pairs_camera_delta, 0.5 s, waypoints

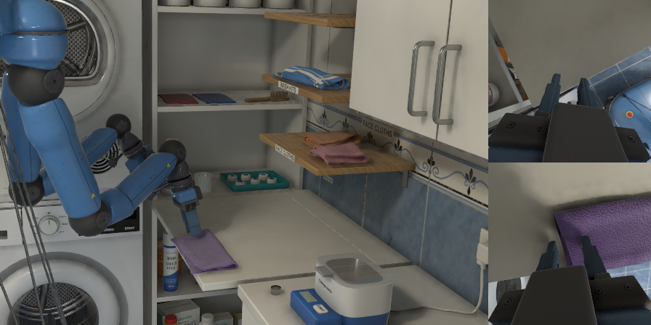R -141 186 1848, 24 95 22, 36 13 -93, 39. L -264 73 2048, 49 81 31, -34 51 -79, 29. Base. Camera 677, 3 -97 -25

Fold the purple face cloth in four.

R: position x=-1 y=+11 z=+3 grip=+1 | L: position x=+0 y=+0 z=+0 | base forward=+0 left=+0 turn_left=+0.0
